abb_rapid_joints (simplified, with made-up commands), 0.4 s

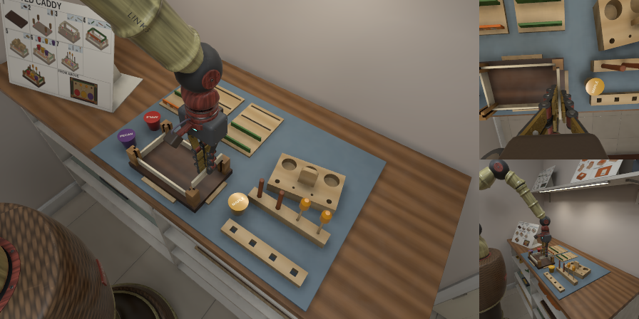R joints -9 7 38 101 0 34 -15, 512 73 116, 0 0 -100, 41 -91 0, 5. Torso joints 312. Base. Camera 358 -326 695, 32 52 -79, 87 -49 3
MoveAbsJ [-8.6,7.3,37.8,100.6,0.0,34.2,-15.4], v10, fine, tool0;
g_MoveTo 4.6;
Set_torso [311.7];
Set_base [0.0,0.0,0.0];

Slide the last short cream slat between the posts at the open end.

MoveAbsJ [-8.6,8.3,38.5,100.2,0.0,32.9,-15.4], v40, fine, tool0;
g_MoveTo 0.0;
Set_base [0.2,0.0,0.0];
